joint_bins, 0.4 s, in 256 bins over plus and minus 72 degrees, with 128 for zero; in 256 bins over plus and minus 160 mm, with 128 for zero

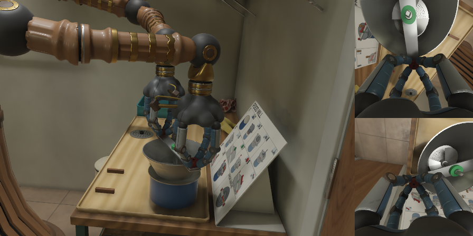R joints 21 68 -75 55 63 -89 -31, 863 -176 989, 0 -1 -100, 46 89 -1, 22, tips 0 -20 179, 21 -1 178, 1 21 178, -21 1 178. L joints 20 78 -100 82 -101 79 -40, 726 12 990, 0 0 -100, -24 -97 -1, 22, tips 0 21 178, 21 0 178, 0 -21 178, -20 1 178. Torso joints 485. Base. Camera 958 -901 1337, -19 93 -31, 97 22 6

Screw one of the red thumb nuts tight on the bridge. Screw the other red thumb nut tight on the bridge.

127 125 136 128 121 125 199 9 128 128 128 128 128 128 128 128 128 128 128 128 127 131 124 128 131 124 56 10 128 128 128 128 128 128 128 128 128 128 128 128 129 128 128 128
